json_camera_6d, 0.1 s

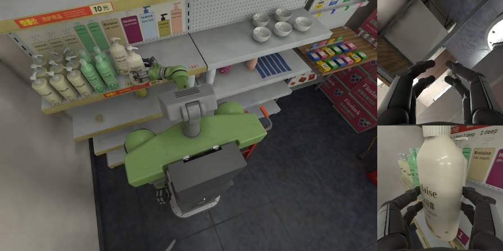R -277 -307 964, -92 -22 32, 35 -83 44, 64, tips 18 -43 146, 18 37 146, -18 42 146, -18 -43 146. L -173 560 1301, 21 94 -29, 65 9 75, 20, tips 18 18 146, 18 -18 147, -18 -18 147, -18 18 147. Base. Camera 1863, 0 -47 -88
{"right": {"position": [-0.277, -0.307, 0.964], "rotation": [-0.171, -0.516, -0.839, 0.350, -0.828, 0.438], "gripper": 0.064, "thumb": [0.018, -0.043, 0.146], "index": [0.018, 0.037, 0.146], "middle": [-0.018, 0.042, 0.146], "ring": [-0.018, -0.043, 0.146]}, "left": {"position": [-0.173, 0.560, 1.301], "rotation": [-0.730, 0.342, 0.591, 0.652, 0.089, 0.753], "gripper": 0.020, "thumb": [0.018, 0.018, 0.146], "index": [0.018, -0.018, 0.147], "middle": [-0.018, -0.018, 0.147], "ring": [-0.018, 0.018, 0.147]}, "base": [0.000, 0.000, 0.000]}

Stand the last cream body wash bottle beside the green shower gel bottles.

{"right": {"position": [-0.291, -0.310, 0.969], "rotation": [-0.169, -0.516, -0.840, 0.350, -0.828, 0.438], "gripper": 0.049, "thumb": [0.018, -0.012, 0.138], "index": [0.018, -0.005, 0.132], "middle": [-0.018, -0.001, 0.134], "ring": [-0.018, 0.000, 0.133]}, "left": {"position": [-0.173, 0.561, 1.301], "rotation": [-0.731, 0.341, 0.591, 0.651, 0.088, 0.754], "gripper": 0.019, "thumb": [0.018, 0.018, 0.146], "index": [0.018, -0.017, 0.146], "middle": [-0.018, -0.018, 0.147], "ring": [-0.018, 0.018, 0.146]}, "base": [0.000, 0.000, 0.000]}
